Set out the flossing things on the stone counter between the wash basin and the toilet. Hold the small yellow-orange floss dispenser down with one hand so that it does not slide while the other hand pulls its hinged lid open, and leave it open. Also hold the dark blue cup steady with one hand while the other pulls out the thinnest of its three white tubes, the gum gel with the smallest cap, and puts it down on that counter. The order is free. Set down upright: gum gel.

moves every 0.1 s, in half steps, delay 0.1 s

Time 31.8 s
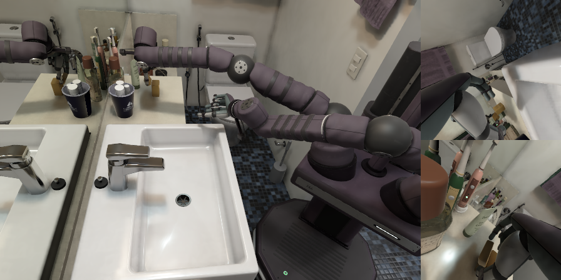C543 R447667520503600501484500599042t515502640i515580641m507536572r491535563l477533556e541616461 L512663459413541529459476412062t515497640i523420640m507419640r491468570l478468562e615600365

Rm500499507r500498506l500499505
Rr500498505l500499504
Rm500499503r500499503l500499502
Rl500499501
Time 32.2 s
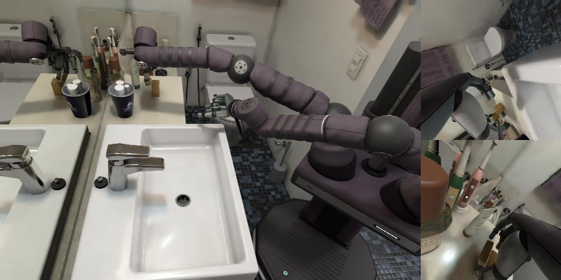C543 R447667520503600501484500599039t515504640i515580641m507535580r491532570l478532562e541616461 L512663459413541529459476412062t515497640i523420640m507419640r491468570l478468562e615600365

Rm500500501r500500501
hold
hold
hold
R509498498
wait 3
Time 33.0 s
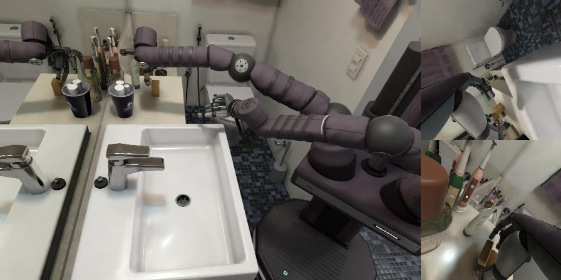C543 R448667519503600501484500599039t515504640i515580641m507535580r491532570l478532562e542614462 L512663459413541529459476412062t515497640i523420640m507419640r491468570l478468562e615600365

hold
R504492499 L502494501
R504478499e496496501 L504480501e498484506
R504462499e498478501 L504462501e498468506
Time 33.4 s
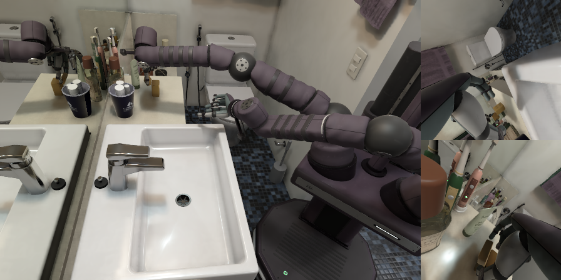C543 R448666519503600501484500599039t515504640i515580641m507535580r491532570l478532562e542614462 L512662459413541529459476412062t515497640i523420640m507419640r491468570l478468562e616599365

R506452500e498464501 L504452499e499456504
R506456500e496466499 L504458499e498460506
R504472499e496480499 L502472499e498474506
R504486499e494494500
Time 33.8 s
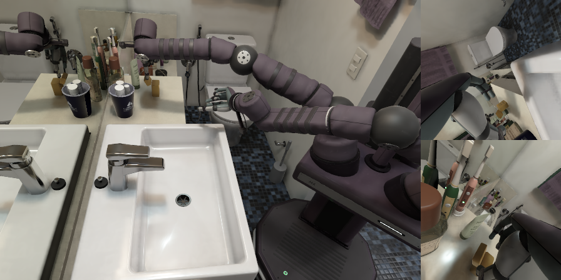C543 R448659519503600501484500599039t515504640i515580641m507535580r491532570l478532562e542607462 L512655459413540529459476412062t515497640i523420640m507419640r491468570l478468562e616592365

hold
hold
hold
R506488502497498505500 L501494496510490492500
R506480502493494511500 L494490492521476483500
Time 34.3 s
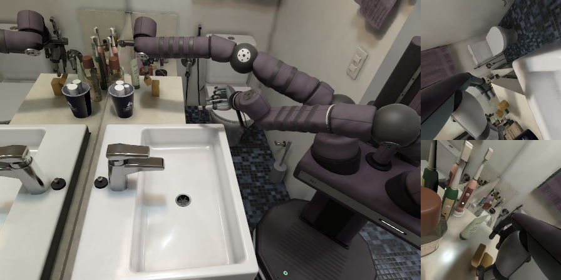C543 R448659519503600500484500599039t515504640i515580641m507535580r491532570l478532562e542605463 L512655459413541529459476412062t515497640i523420640m507419640r491468570l478468562e615592364

R509476504486490521500 L485482488533462469500
R512482503479484532500 L477470484541454463500
R515486506475480539500 L467456477546448456500
R516488502474478545500 L459448469549446455500
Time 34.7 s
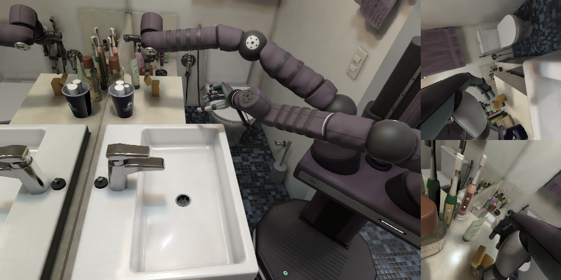C543 R448656520490599492476506597039t515504640i515580641m507535580r491532570l478532562e554590472 L509652457417552519478501402062t515497640i523420640m507419640r491468570l478468562e611605355

R516490500473478549500 L453440465549448453500
R518494501474478551500 L453440465548448450500
R519498497476478554500 L450438462549450449500
R521500491480478555500 L450438462549452449500
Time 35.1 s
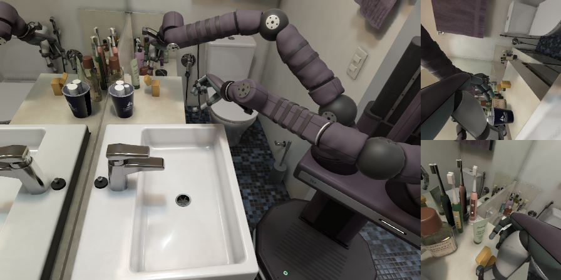C543 R449654519464590474461511591039t515504640i515580641m507535580r491532570l478532562e567578477 L501643450432572512516531406062t515497640i523420640m507419640r491468570l478468562e610608357

R522504479482480555500 L453442459550452449500
R523506467483482556500 L455448457552454450500
R524504448486488554500 L462458455552456450500
R523498436490494555500 L466466456552460451500
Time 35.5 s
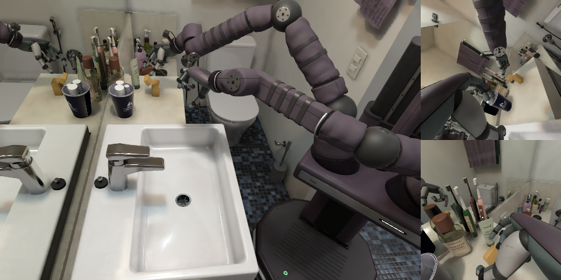C543 R451655514441570460447504585039t515504640i515580641m507535580r491532570l478532562e570571472 L493634444454586520554545429062t515497640i523420640m507419640r491468570l478468562e610607365

R520494423496508548500 L474478456551462453500e497514545
R519492412498518541500 L482488458553460454500e497514528
R512490400499530527500 L490502458555460456500e496512491
R508490399500538516500 L497514458554460458500e498508460
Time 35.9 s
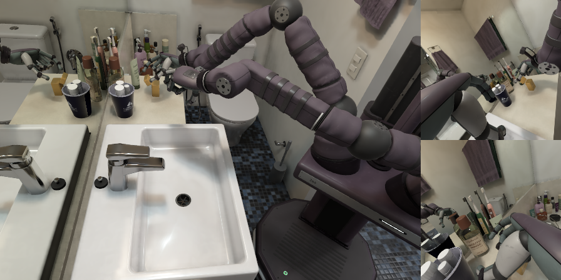C543 R453653500422550462452492587039t515504640i515580641m507535580r491532570l478532562e567567462 L489631437474588540581543460062t515497640i523420640m507419640r491468570l478468562e610609369

R502490403498542508500e484478426 L504522462555460463500e501502434
R499492417494544500500e486484434 L510534470555458463500e508488423
R496490435493540496500 L514540477552460468500e513476433
R495492455493530494500 L515536483541466476500
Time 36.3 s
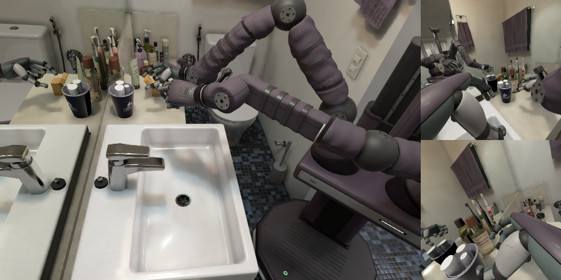C543 R453651486412545483477491597039t515504640i515580641m507535580r491532570l478532562e565563450 L489635432481576562596528495062t515497640i523420640m507419640r491468570l478468562e611607356

R495496470493522494500 L513530489532474481500
R497496481495516495500 L510524494526478486500
R498496483495516497500 L510524494524480488500e507480496
R498496485495516495500 L509524498524478488500e501512480
